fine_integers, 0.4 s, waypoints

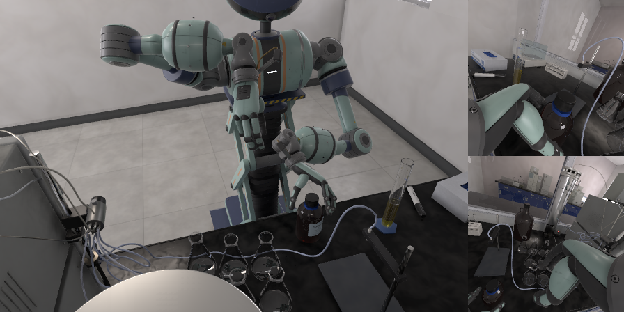R 490 -156 1156, 13 22 -97, 88 -48 1, 54, tips 15 12 125, 23 81 126, 6 81 125, -10 41 66. L 536 -22 912, 66 -36 -66, -49 -87 -1, 90, tips 16 6 124, 21 -100 126, 3 -100 125, -13 -102 122. Camera 1117 -346 1594, -79 15 -60, 23 97 -6
48951,-15605,115568,-25762,-15377,-3336,5379,1451,1237,12458,2324,8110,12550,647,8121,12499,-992,4053,6598,53552,-2248,91184,26016,-6803,11832,9049,1593,560,12406,2100,-10001,12601,347,-9977,12536,-1276,-10154,12218

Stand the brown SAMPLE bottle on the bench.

48937,-15571,115575,-25765,-15379,-3339,5375,1448,1248,12459,2317,8043,12565,651,8127,12495,-994,4052,6549,49463,-385,96376,25912,-6728,11700,9600,1493,1260,12306,2118,-10641,12379,350,-10673,12578,-1276,-10654,12118
